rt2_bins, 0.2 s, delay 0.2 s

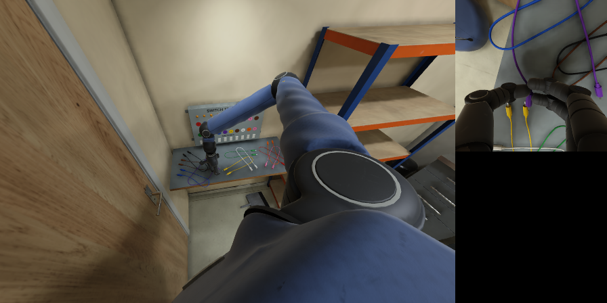R 639 -442 38, 0 -6 -100, 96 -27 1, 0, tips 0 -13 160, 15 3 157, -15 12 160. Base. Head -44 46. Camera 114 -64 912, 49 -48 -73, -70 -72 0

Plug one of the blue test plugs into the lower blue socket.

0 125 129 120 128 128 128 255 128 128 128 128 128 128 128 128 128 128 128 128 128 128
